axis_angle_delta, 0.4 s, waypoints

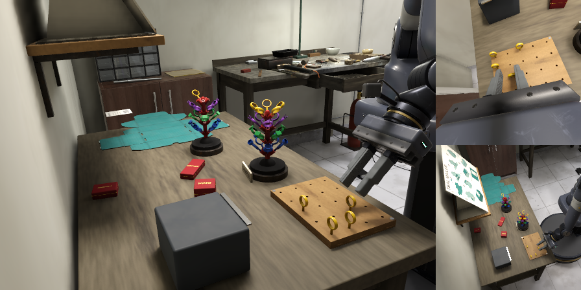R 489 203 870, 70 -7 -71, -10 -100 0, 27. Base. Camera 918 552 1151, -41 -84 -36, -89 46 -6

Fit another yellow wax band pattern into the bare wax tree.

position: 0.1 -0.2 -2.7; rotation: 0.78 0.42 -0.47 0.2
